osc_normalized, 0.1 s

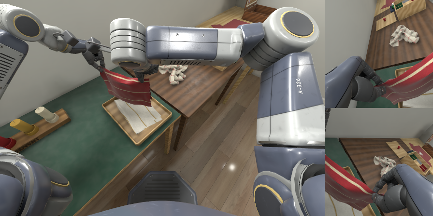R 464 75 239, 8 9 -99, 98 -20 6, 0, tips 17 39 123, 20 53 124, 7 45 63, -10 43 56, -22 42 51. L 532 252 239, 1 -11 -99, -91 40 -6, 0, tips 15 -37 125, 17 -51 126, 7 -45 62, -10 -43 56, -22 -42 50. Base. Head 0 55. Camera 106 1 556, 57 0 -82, 0 -100 0

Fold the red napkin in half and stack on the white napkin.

[0.013, -0.073, -0.002, -0.003, -0.013, -0.110, 1.00, 0.000, 0.000, 0.000, 0.000, 0.000, 0.000, 0.000, 0.000, 0.000, 0.000, 0.000, 0.000, 0.000, 0.000, 0.000, 0.081, -0.109, -0.002, -0.011, -0.009, -0.106, 1.00, 0.000, 0.000, 0.000, 0.000, 0.000, 0.000, 0.000, 0.000, 0.000, 0.000, 0.000, 0.000, 0.000, 0.000, 0.000, 0.000, 0.000, 0.000, 0.000, 0.000]
